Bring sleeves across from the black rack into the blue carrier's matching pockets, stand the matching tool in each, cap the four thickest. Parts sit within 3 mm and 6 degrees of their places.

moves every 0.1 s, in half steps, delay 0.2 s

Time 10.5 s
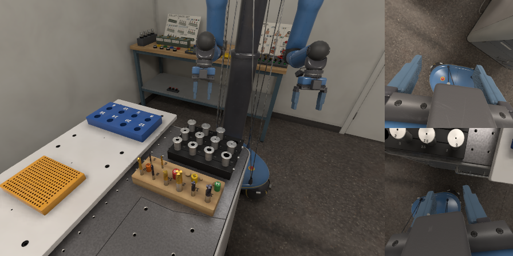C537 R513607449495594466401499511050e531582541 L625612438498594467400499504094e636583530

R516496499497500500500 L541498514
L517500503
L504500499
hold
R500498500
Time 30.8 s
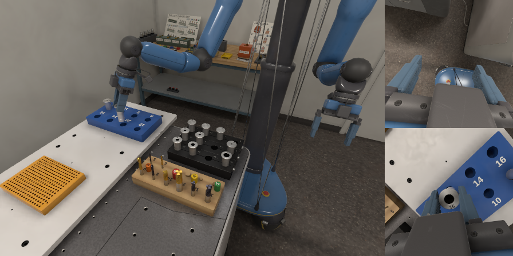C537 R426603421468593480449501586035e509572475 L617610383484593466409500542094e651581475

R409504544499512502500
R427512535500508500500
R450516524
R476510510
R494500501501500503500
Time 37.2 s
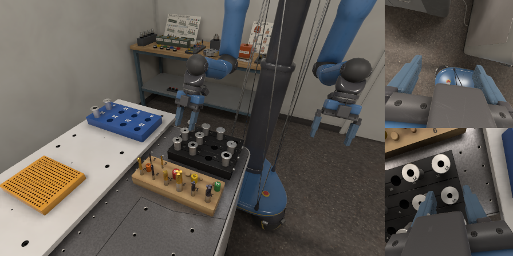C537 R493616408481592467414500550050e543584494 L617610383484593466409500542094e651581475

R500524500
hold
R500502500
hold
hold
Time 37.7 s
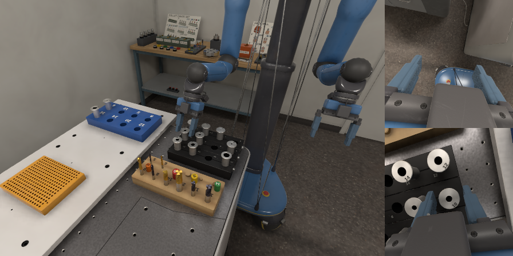C537 R493624408481592467414500550050e544584496 L617610383484593466409500542094e651581475

R500498500500498500460
R500498500500498500460
R500500500500500500460
R500500500500502500460
R500500500500500500465
hold
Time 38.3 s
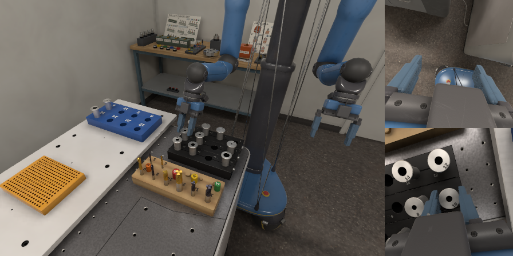C537 R493624408481592467413500550035e544584496 L617610383484593466409500542094e651581475

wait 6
R500502500
hold
hold
R498460499500502500500
R498420499
R493418503500504500500
R483438510500508500500
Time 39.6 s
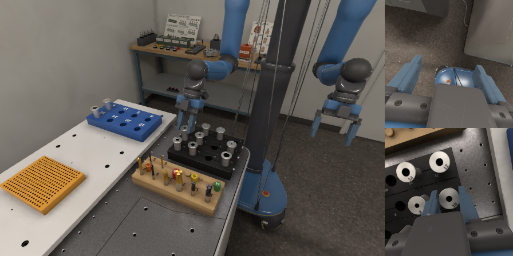C537 R493618408481592467414500551035e544584495 L617610383484593466409500542094e651581475

R452460523500514500500
R423476537500518500500
R408488546500522500500
R402494547500526500500
R401496548502528501500
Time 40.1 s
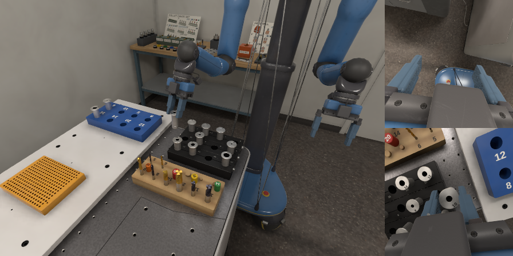C537 R481606414477592469420500560035e540583491 L618610383484593466409500542094e651581475

R401496548501528503500
R403496549499528502500
R403496549500528500500
R401498548502528501500
R401500548501526503500
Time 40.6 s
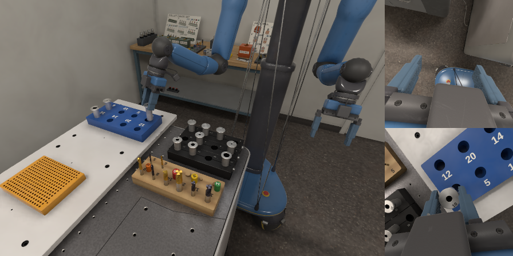C537 R453605428470592476438501579035e531582487 L617610383484593466409500542094e651581475

R404500548499524502500
R408500546500520500500
R422500539502512501500
R442502528501506503500
R470502516
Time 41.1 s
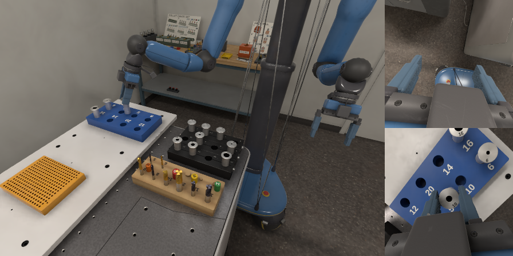C537 R427606440466593483457500590035e516577484 L617610383484593466409500542094e651581475

R492498504500502500500
hold
hold
hold
hold
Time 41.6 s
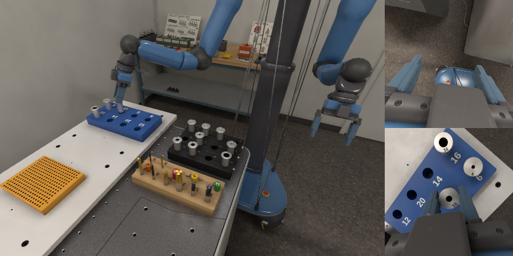C537 R421607443465593484459500591035e511575484 L617610383484593466409500542094e651581475

R502504501
R503510499
hold
hold
hold
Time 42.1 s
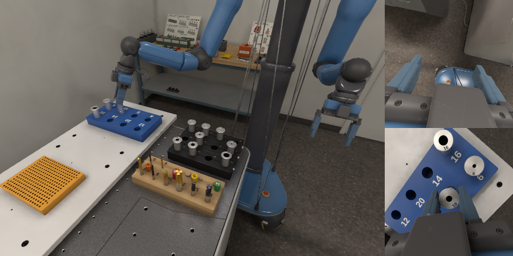C537 R421609443465593484459500591035e512576484 L617610383484593466409500542094e651581475

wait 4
R503514499
R503530499
R502530501
R502518501
R502508501
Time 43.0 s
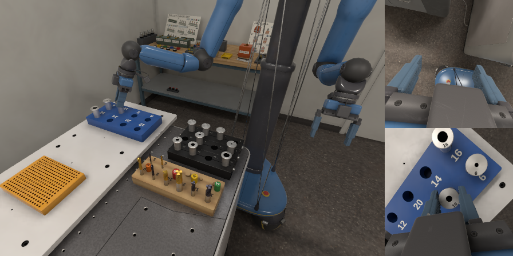C537 R421613443465592485459500591035e513576485 L617610383484593466409500542094e651581475

hold
hold
R503500499500500500515
hold
hold
hold
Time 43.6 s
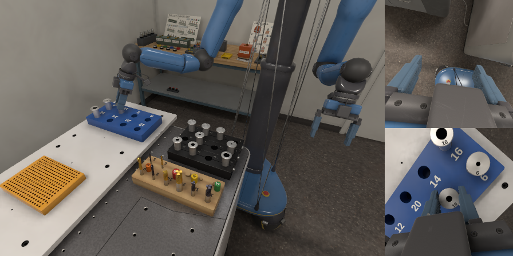C537 R421615443465592484459500591035e513576485 L617610383484593466409500542094e651581475

hold
hold
R500478500500498500500
R504442498
R523432484500494500500
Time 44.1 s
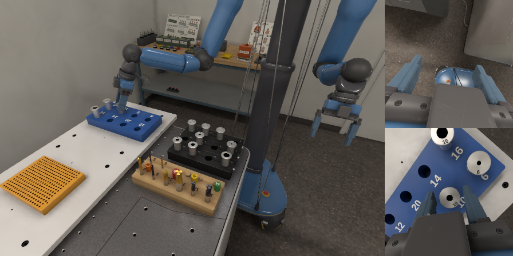C537 R422614443465592484459500591050e513576485 L618610383484593466409500542094e651581475

R552454463500488500500
R574478446500484500500
R587492438500480500500
R592498434500476500500
R590500436500474500500
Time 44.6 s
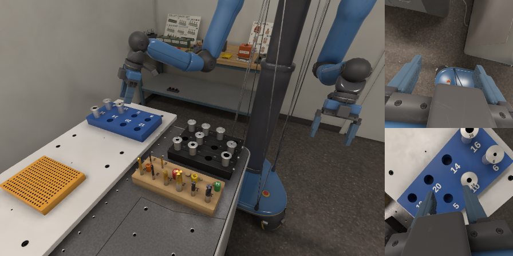C537 R434602434467592481450500586050e517577483 L617610383484593466409500542094e651581475

R590500436499474497500
R590500436499472497500
R592500434500472500500
R593502436500472500500
R593500436498470499500
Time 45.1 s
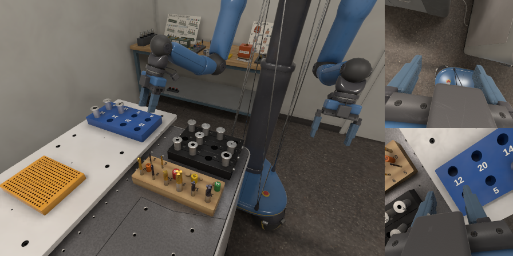C537 R459602416473592473430500571050e527580482 L617610383484593466409500542094e651581475

R590500436498472499500
R590502436498474499500
R590508436501474498500
R588522439501476498500
R580540444498480499500
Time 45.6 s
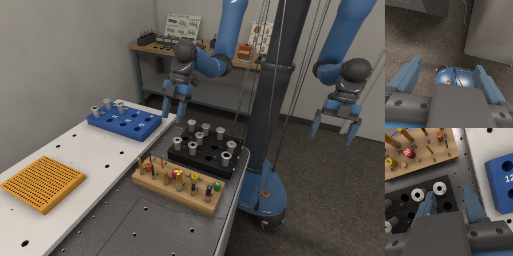C537 R485603398480592467414500551050e534581481 L618610383484593466409500542094e651581475

R561552457498486499500
R535556478498490499500
R513546492
R504522498
hold
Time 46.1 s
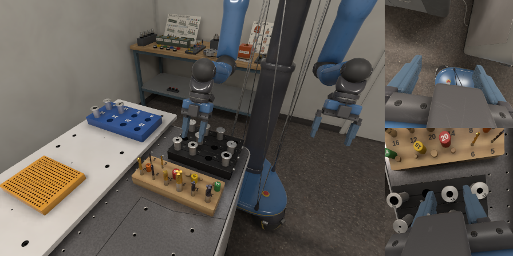C537 R501615387486592465407500537050e538581479 L618610383484593466409500542094e651581475

hold
hold
R498518499
R498536499
R500536500
R500524500
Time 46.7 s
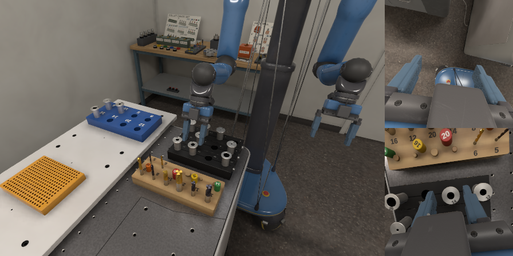C537 R501618387486592464407500537050e539582480 L618610383484593466409500542094e651581475

hold
hold
R500500500
hold
hold
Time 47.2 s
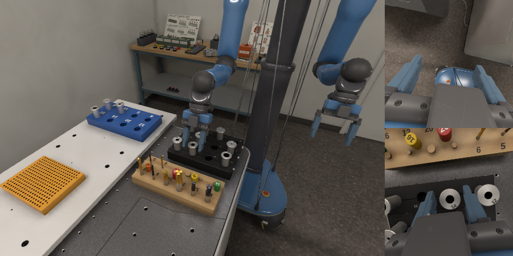C537 R501624387486592464407500537050e539582481 L618610383484593466409500542094e651581475

hold
R499500502
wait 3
R500500500500500500460
R500500500500500500460
R500500500500500500460
R500500500500500500460
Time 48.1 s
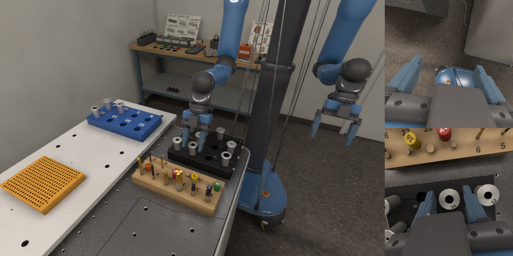C537 R501624387486592464407500537049e539582481 L618610383484593466409500542094e651581475

R500500500500500500490
R500500500500500500490
R500500500500500500490
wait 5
R500456500
R497414501500502500500
R484402506500506500500
R465414515500512500500
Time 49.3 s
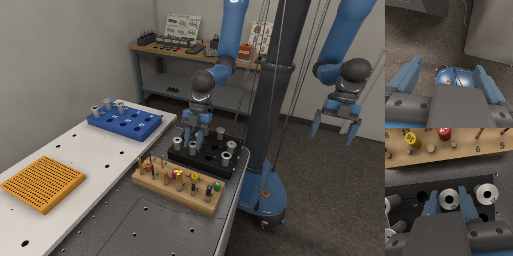C537 R501621387486592464407500537035e539582481 L617610383484593466409500542094e651581475

R436444529500516500500
R412476539500520500500
R400494545500522500500
R397498548501524503500
R397496548501526503500
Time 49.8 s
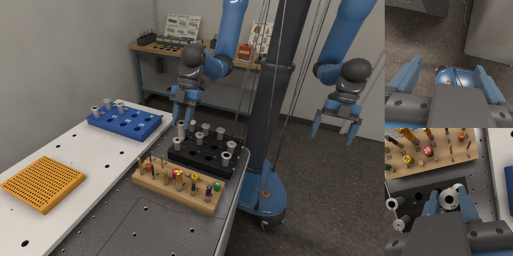C537 R488603393482592466412501548035e534580477 L618610383484593466409500542094e651581475

R399496547500526500500
R400496545500526500500
R400496545499526502500
R399498547501526503500
R397498548502526501500
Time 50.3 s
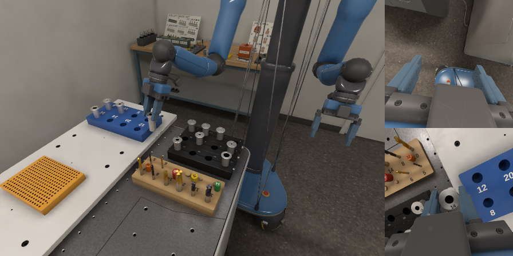C537 R460603406475593472426501567035e525578477 L617610383484593466409500542094e651581475

R399496547500524500500
R400496545499522502500
R402500547499520502500
R405504546500516500500
R424512535500510500500
